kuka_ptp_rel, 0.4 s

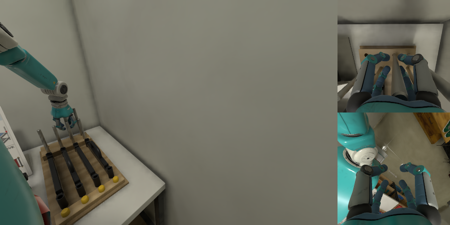R joints 145 65 -19 114 21 113 144, -81 -306 709, -1 -19 -98, -100 0 1, 40, tips 0 -27 123, 27 0 123, 0 27 123, -27 0 123. L joints 27 86 -89 45 -50 37 -1, 206 851 117, 0 28 -96, 72 67 19, 28, tips 0 21 123, 20 0 123, 0 -20 123, -21 0 123. Torso joints 607. Base. Head 43 23. Camera 143 63 438, 67 63 -39, 68 -73 0

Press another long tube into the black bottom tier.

R: GRIP(40.3)
L: PTP_REL {A1 0.01, A2 0.02, A3 -0.02, A4 0.05, A5 -0.02, A6 -0.02, A7 0.03}
L: GRIP(17.8)
L: SET_thumb({thumb_x 0.0, thumb_y -6.6, thumb_z 0.8})
L: SET_index({index_x -5.1, index_y 0.0, index_z 0.0})
L: SET_middle({middle_x 0.0, middle_y 3.6, middle_z 1.2})
L: SET_ring({ring_x 5.0, ring_y 0.0, ring_z 0.7})
